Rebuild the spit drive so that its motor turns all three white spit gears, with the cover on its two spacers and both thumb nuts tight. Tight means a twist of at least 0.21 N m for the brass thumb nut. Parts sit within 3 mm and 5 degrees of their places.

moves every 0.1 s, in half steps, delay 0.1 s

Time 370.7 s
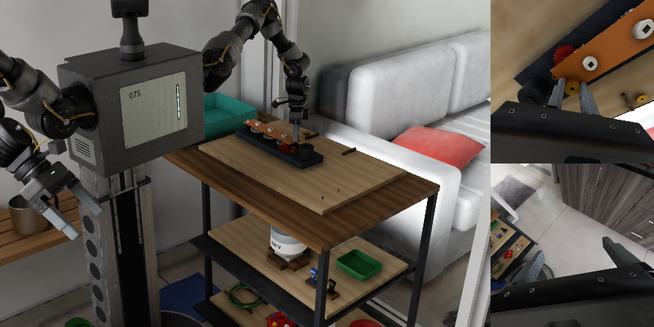C526 R424645484568571482489485402110e347546522 L549714747500600500527500596027e512592743

L500500500501624501500
L500500500501624501500
L500500500500622500500
L500500500500622500500
L500500500500624500500
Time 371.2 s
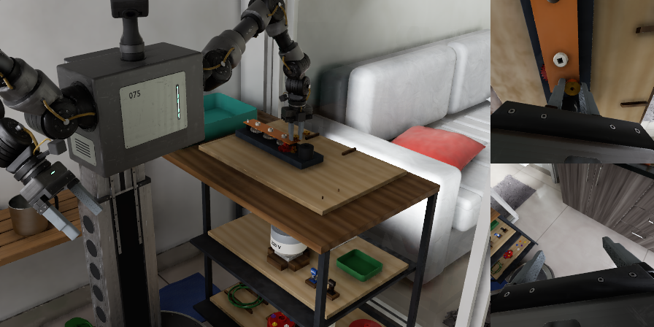C526 R424645484568571482489485402110e347546522 L549714747500600500596500527027e518589739

L500500500500624500500
L500500500500624500500e518494486
L501500501500624500500
L501500501500622500500
L501500501500624500500
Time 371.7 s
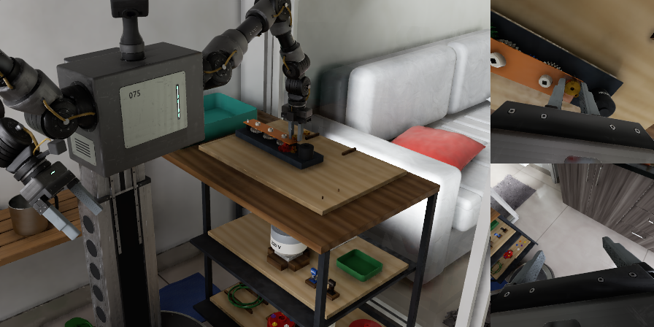C526 R424645484568571482489485402110e347546522 L548714747500600500572500431027e523587735

L501500501500624500500
L501500501500624500500
L501500501500622500500
L503500500499624499500
L501500499499624499500
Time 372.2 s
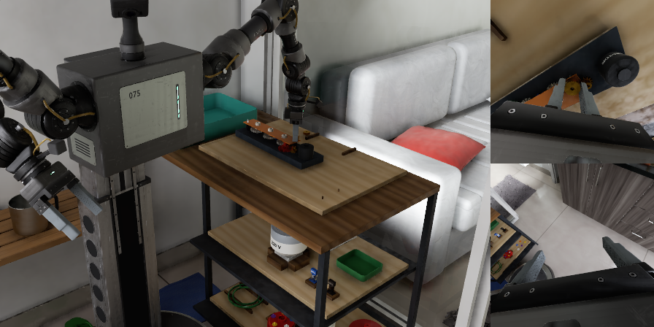C526 R424645484568571482489485402110e347546522 L548714747500600500478500402027e529586730

L501500499500624500500
L501500499500622500500
L501500499500622500500
L501500499500622500500e515502487
L501500499500624500500
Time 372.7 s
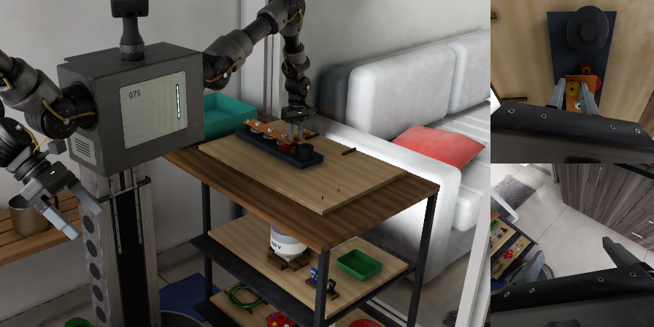C526 R424645484568571482489485402110e347546522 L549714747500600500405500468027e534586725

L501500499500624500500
L500500500500616500510
L500500500500580500508
L500500500500538500500
hold
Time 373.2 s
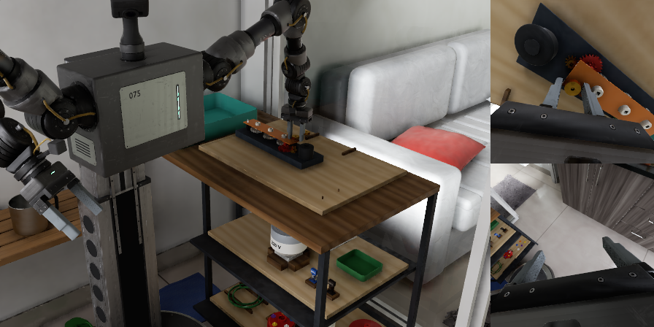C526 R424645484568571482489485402110e347546522 L549714747500600500414500551037e538586722

hold
hold
hold
hold
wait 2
L500498500500454500500
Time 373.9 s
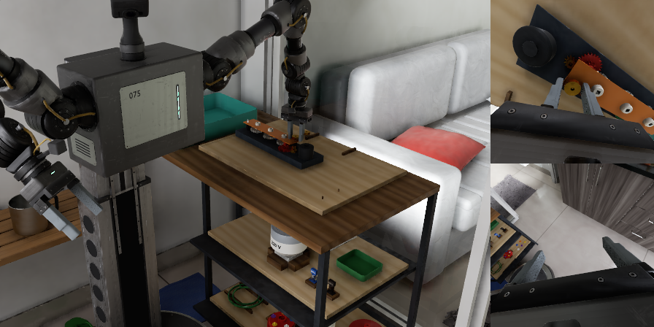C526 R424645484568571482489485402110e347546522 L549714747500600500415500553035e538586722

L500498500500408500500
L500500500500380500500
L499500499500378500500
L500500500500378500500
L500500500500376500500
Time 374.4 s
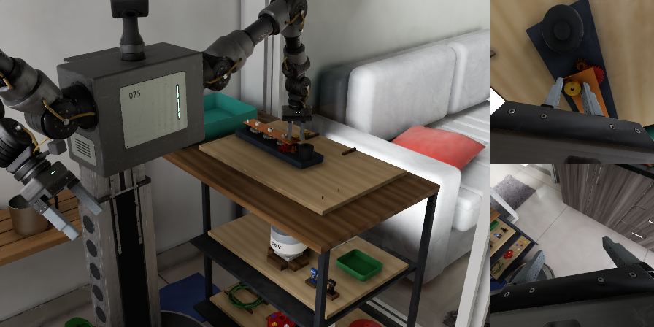C526 R424645484568571482489485402110e347546522 L549714747500600500401500487035e535586725

L500500500500376500500
L500500500500378500500
L500498500500376500500
L500500500500378500500
L500500500500376500500e473502524
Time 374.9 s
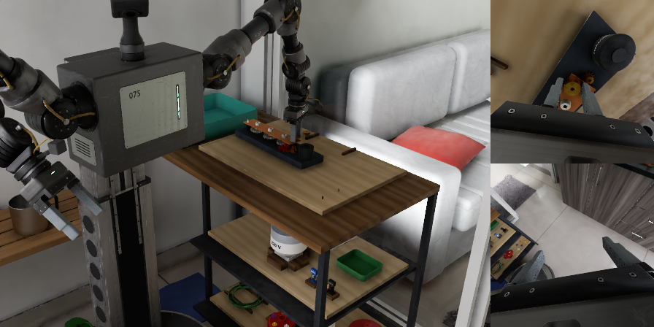C526 R424645484568571482489485402110e347546522 L549714747500600500461500408035e530586729

L500500500500378500500
L500498500500376500500
L499500499501376501500
L500500500501376501500
L501500499500378500500
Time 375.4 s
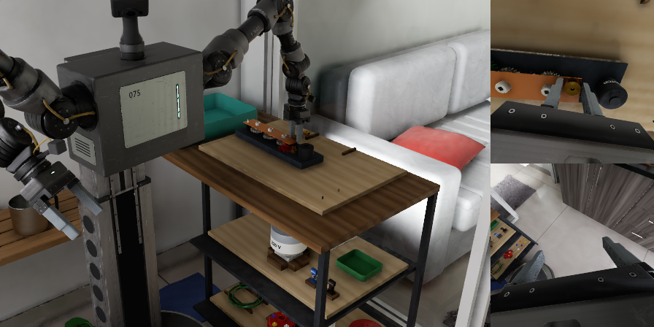C526 R424645484568571482489485402110e347546521 L548714747500600500559500419035e524586734

L500500500501378499500
L500500500500378500500
L500500500500376500500
L500498500500376500500
L500500500500376500500
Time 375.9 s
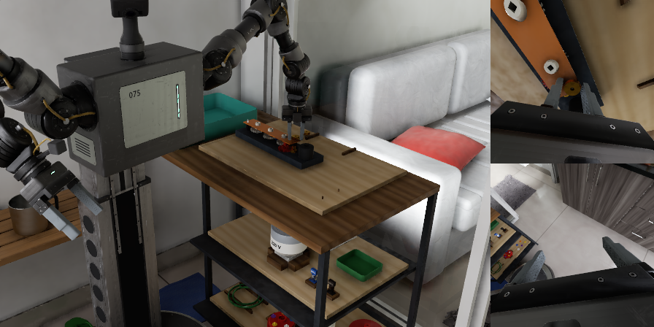C526 R424645484568571482489485402110e347546521 L549714747500600500600500508035e519588738

L499500501500376500500
L500500500500376500500e474518520
L500500500500376500500
L500500500499378501500
L499500501499376501500
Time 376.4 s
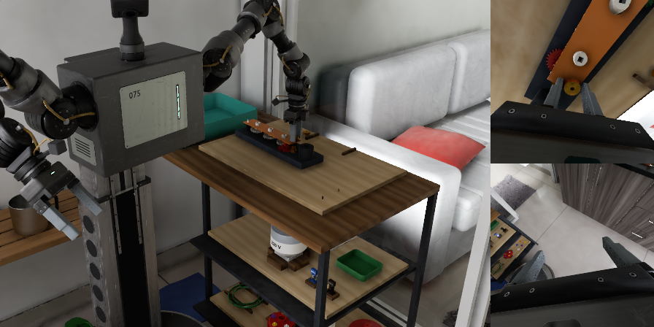C526 R424646484568571482489485402110e347546522 L549714747501600500543500590035e513591742

L500500500500376500500
L500500500500384500486
L499500499500424500500
L500500500500476500500
L501500499500542500500
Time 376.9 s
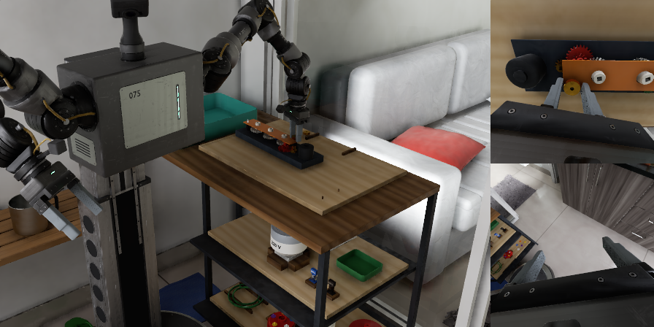C526 R424645484568571482489485402110e347546522 L549714747500600500453500588029e509595745

L500500500500590500500
L500500500500618500500
L500500500500624500500
L500500500500624500500
L500500500500622500500
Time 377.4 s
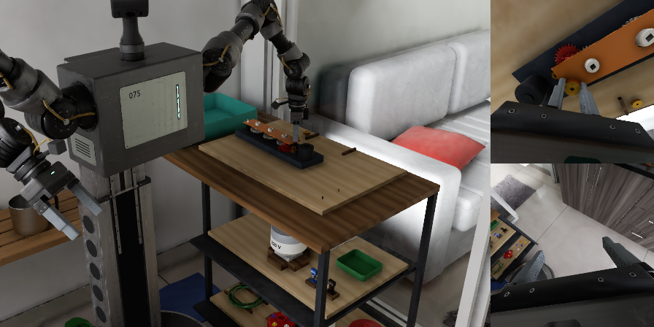C526 R424645484568571482489485402110e347546522 L549714747500600500518500598026e513592743

L500500500500622500500
L500500500500624500500
L500500500500624500500e518490486
L500500500501622499500
L500500500501622499500
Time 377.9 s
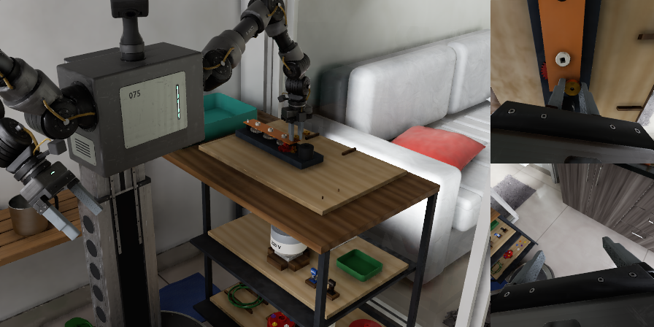C526 R424645484568571482489485402110e347546522 L549714747500600499594500535026e518589739

L500500500501622499500
L500500500500622500500
L500500500500622500500
L500500500500624500500
L500500500500622500500
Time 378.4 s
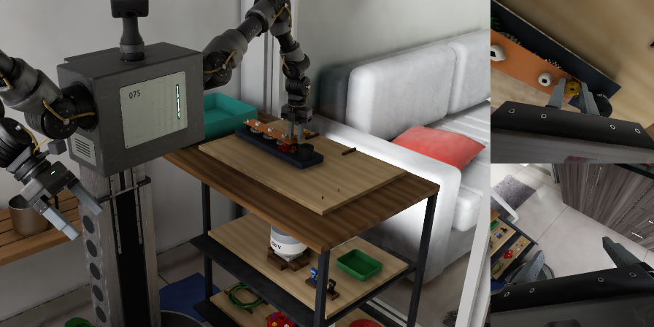C526 R424645484568571482489485402110e347546522 L549714747500600500578500438026e523587735

L500500500500622500500
L500500500500624500500
L500500500500624500500
L500500500500624500500
L500500500500622500500
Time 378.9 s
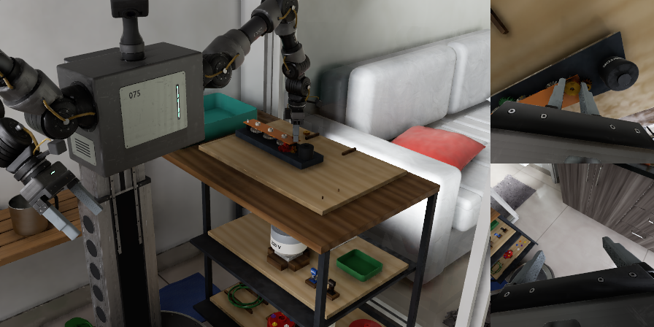C526 R424645484568571482489485402110e347546522 L549714747500600500487500401026e529586730

L500500500500622500500e515500487
L500500500500624500500
L500500500500624500500
L500500500500624500500
L500500500500622500500
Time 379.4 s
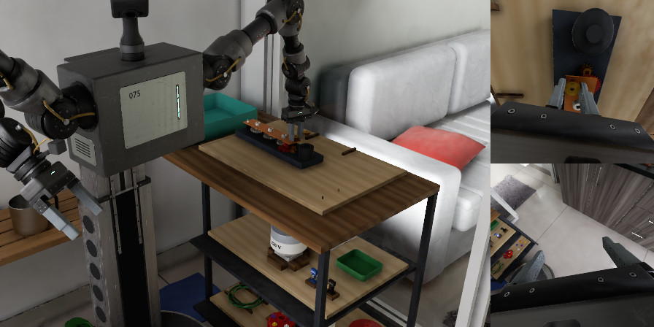C526 R424645484568571482489485402110e347546522 L549714747500600500408500460026e533586726

L500500500500624500500
L500500500500616500510
L500500500500580500508
L500500500500538500500
hold
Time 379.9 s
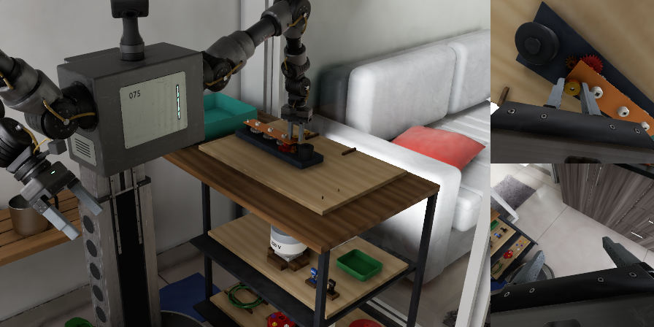C526 R424645484568571482489485402110e347546522 L549714747500600500413500550036e538586722

hold
hold
hold
hold
L500498500500454500500
L500498500500408500500
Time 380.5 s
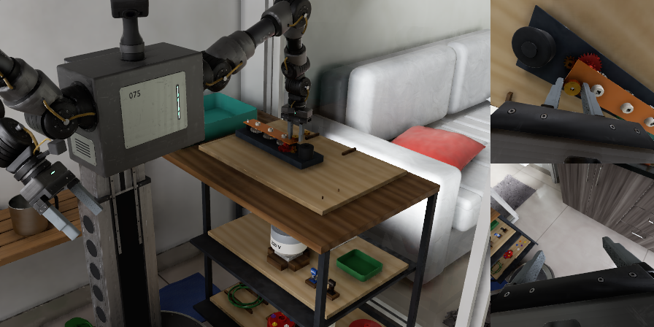C526 R424645484568571482489485402110e347546522 L549714747500600500415500553034e538587722

L500500500500380500500
L500500500500376500500
L500500500500376500500
L500500500500376500500
L500500500500376500500
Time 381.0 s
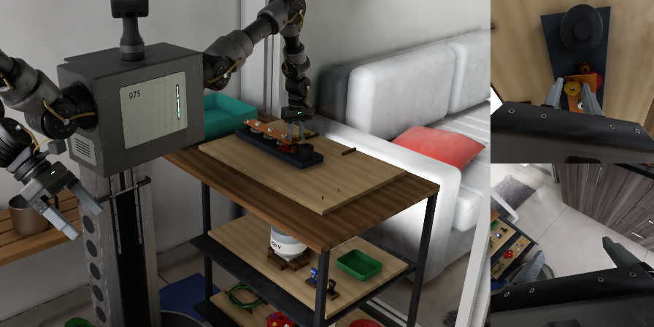C526 R424645484568571482489485402110e347546522 L549714747500600500409500458034e534586725

L500500500500376500500e474498522
L500498500500376500500
L500500500500376500500
L499500501500376500500
L500500500500376500500
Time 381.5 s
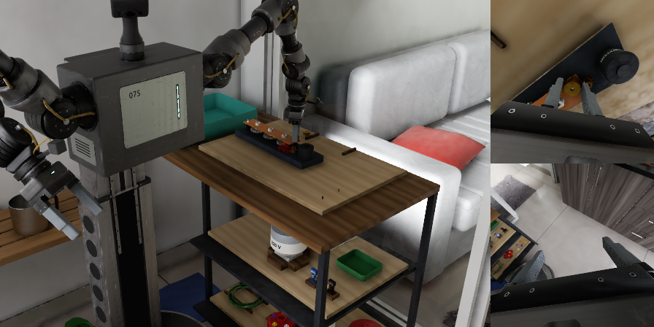C526 R424645484568571482489485402110e347546522 L549714747500600500490500401034e529586730

L501500499500376500500
L499500499500378500500
L500500500501376501500
L500498500501376501500
L500500500500376500500
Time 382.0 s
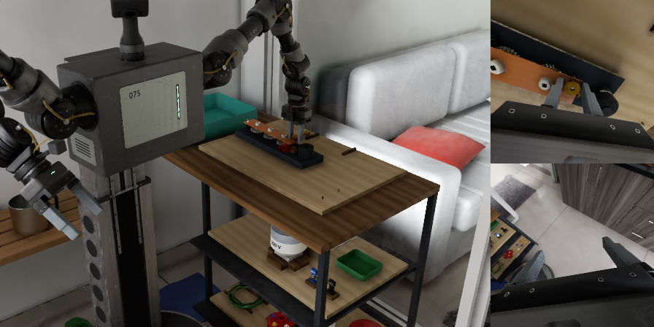C526 R424645484568571482489485402110e347546522 L549714747500600500580500441034e524587734

L500500500500376500500
L500500500500376500500e473512521
L500498500500376500500
L500500500500376500500
L499500501500376500500
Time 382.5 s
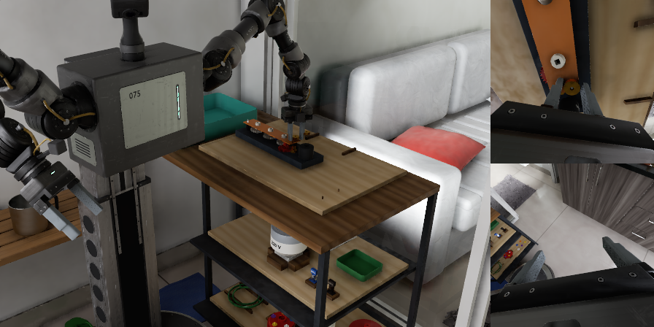C526 R424645484568571482489485402110e347546522 L549714747500600500592500539034e518589739

L500500500500378500500
L500500500500376500500
L500500500500376500500
L500500500500376500500
L500500500500376500500
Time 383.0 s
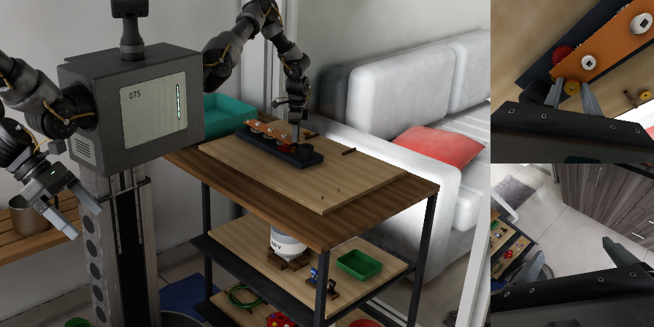C526 R424645484568571482489485402110e347546522 L549714747500600500513500599034e513592743

L499500499499384501486
L499500499499426501500
L500500500500478500500
L500500500500542500500
L500500500500590500500
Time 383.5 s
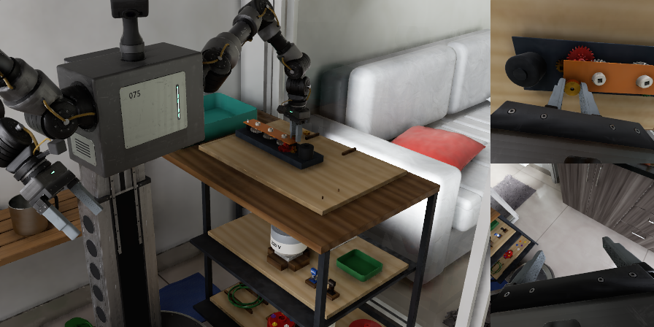C526 R424645484568571482489485402110e347546522 L549714747500600500455500589027e510595745

L500500500500616500500
L500500500500624500500
L500500500500624500500e516486488
L500500500500622500500
L500500500500622500500
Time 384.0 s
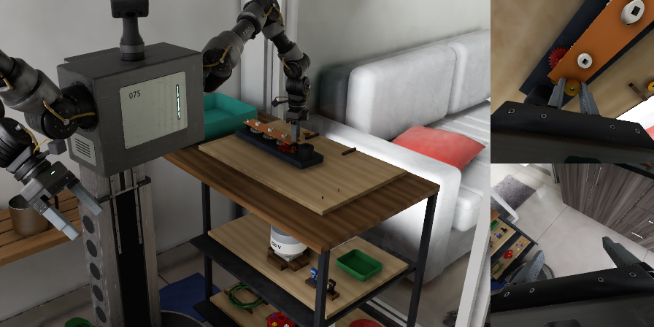C526 R424645484568571482489485402110e347546522 L549714747500600500547500588026e514592742

L500500500500624500500
L500500500500624500500
L500500500500622500500
L500500500500622500500
L500500500500624500500
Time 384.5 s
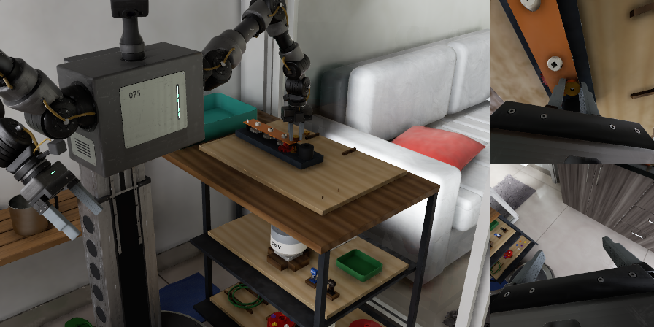C526 R424645484568571482489485402110e347546522 L549714747500600500600500505026e519589738

L500500500500622500500
L500500500500624500500
L500500500500622500500
L500500500500624500500
L500500500500622500500
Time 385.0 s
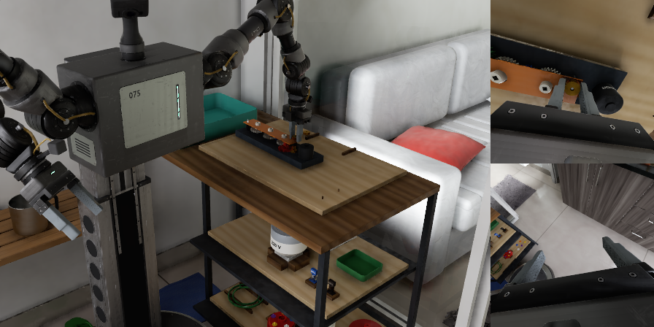C526 R424645484568571482489485402110e347546522 L549714747500600500556500417026e525587733

L500500500500622500500e515496487
L500500500500622500500
L500500500500624500500
L500500500500622500500
L500500500500622500500
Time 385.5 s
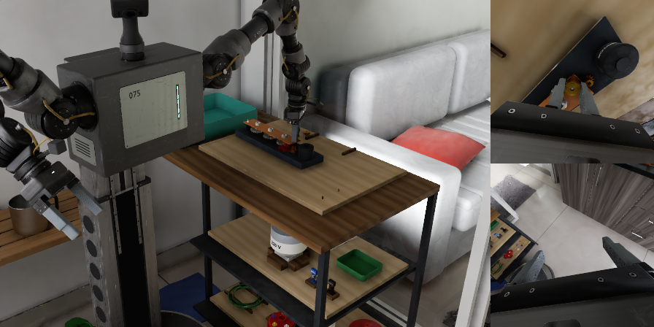C526 R424645484568571482489485402110e347546522 L549714747500600500458500409026e530586730

L500500500500622500500
L500500500500624500500
L500500500500622500500
L500500500500622500500
L500500500500624500500
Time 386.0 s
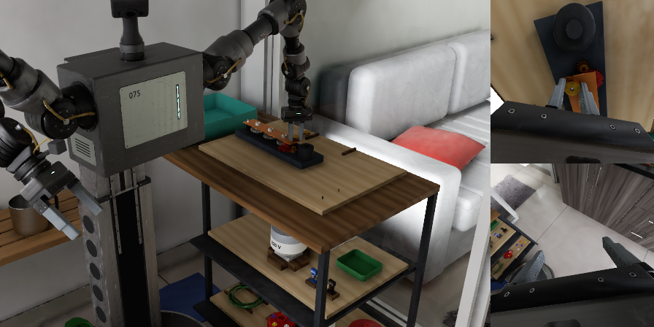C526 R424645484568571482489485402110e347546522 L549714747500600500401500489026e535586725

L500500500500616500510
L500500500500580500508
L500500500500538500500
hold
hold
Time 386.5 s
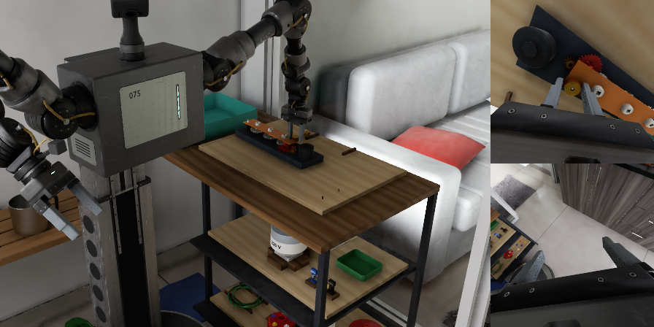C526 R424645484568571482489485402110e347546522 L549714747500600500415500553034e538587722

hold
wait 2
L500500500500456500500
L500500500500412500500
L500500500500384500500
L500500500500382500500
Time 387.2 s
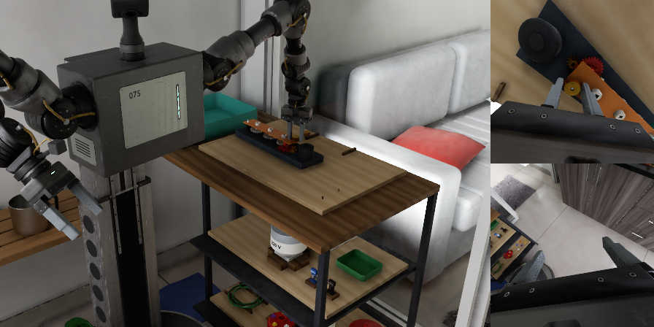C526 R424645484568571482489485402110e347546522 L549714747500600500404500529034e537586723

L500500500500382500500e475496521
L500500500500380500500
L500500500500380500500
L500500500500382500500
L500500500500382500500
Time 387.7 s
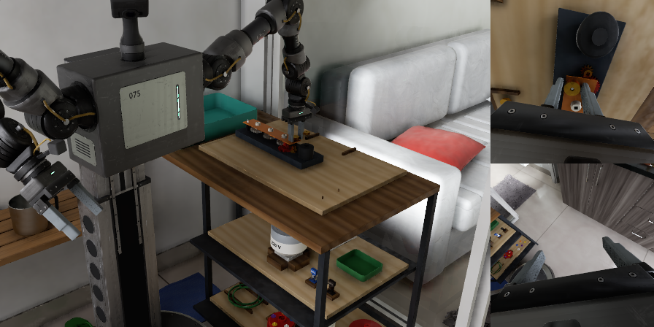C526 R424645484568571482489485402110e347546522 L549714747500600500424500435034e532586727

L500500500500382500500
L500500500500380500500
L499500501500380500500
L500500500500380500500
L500500500500382500500
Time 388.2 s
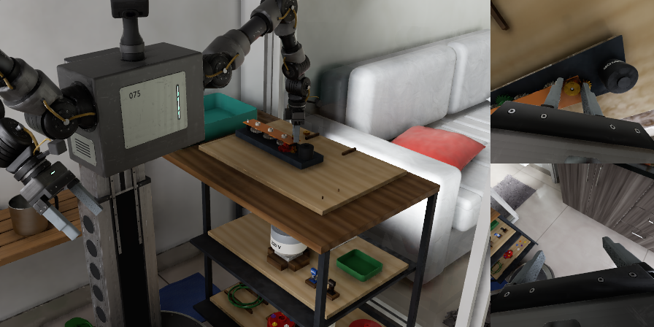C526 R424645484568571482489485402110e347546522 L549714747500600500513500401034e527586731

L500500500500382500500
L500500500500382500500
L500500500500382500500
L500500500500382500500e475510521
L499500499500380500500
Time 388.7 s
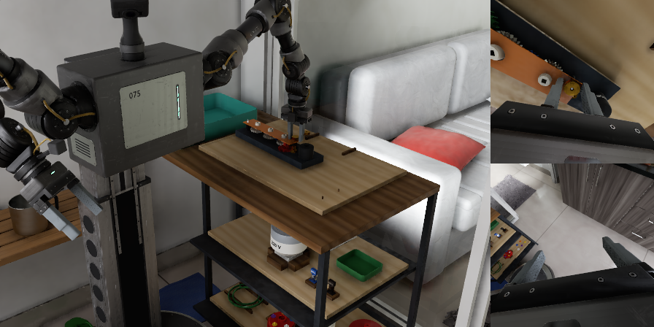C526 R424645484568571482489485402110e347546522 L549714747500600500590500457034e523587735

L499500499500380500500
L500500500499382501500
L500500500499380501500
L500500500500380500500
L500500500500388500486
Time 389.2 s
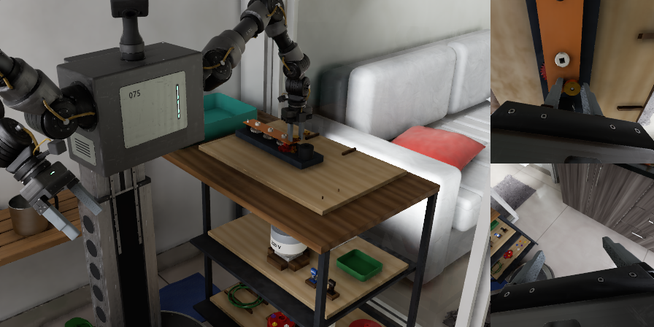C526 R424645484568571482489485402110e347546522 L549714747500600500585500552034e517590740

L501500499500428500500
L500500500500476500500
L500500500500540500500
L500500500500584500500
L500500500500606500500
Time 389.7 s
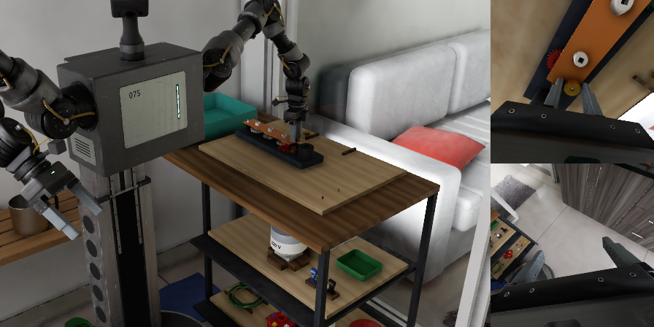C526 R424645484568571482489485402110e347546522 L549714747500600500556500583034e515591741

L501500499500612500500
L501500499500614500500
L501500499500614500500e516494488
L501500499500614500500
L500500497500612500500
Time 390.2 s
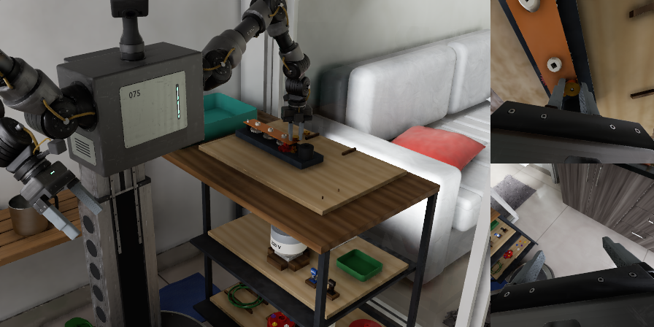C526 R424645484568571482489485402110e347546522 L549714747500600500600500506027e520588738

L500500497500614500500
L500500497500612500500
L499500499500612500500
L499500499500614500500
L499500499500614500500
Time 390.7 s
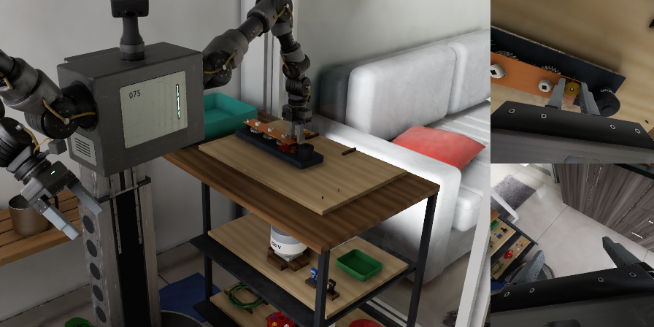C526 R424645484568571482489485402110e347546522 L549714747500600500563500423027e525587734

L499500499500614500500
L499500499500612500500
L499500499500612500500
L499500499500612500500
L497500500500612500500
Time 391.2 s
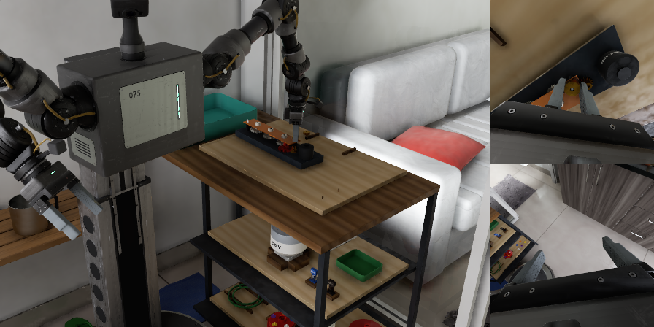C526 R424645484568571482489485402110e347546522 L549714747500600500474500403027e530586730

L500500500500612500500
L500500500500614500500
L500500500500616500500e515502487
L500500500500612500504
L500500500500594500500
